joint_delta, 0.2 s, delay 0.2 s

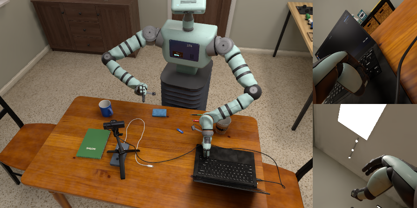R joints 59 58 -85 117 74 89 -75, 500 -100 332, 90 44 1, -1 1 100, 48, tips 12 9 104, 18 69 105, 3 70 106. L joints 49 54 -75 96 25 -76 124, 543 273 26, 25 8 -97, -91 -32 -26, 0, tips 18 -37 68, 15 -40 104, 6 -37 63. Torso joints 266. Base. Camera 1311 330 1151, -66 -29 -69, -37 93 -4

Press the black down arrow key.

R500500500500500500500501t500500500i500500500m500500500 L496497502494495505499500t501500501i500499501m500500500 B500500500
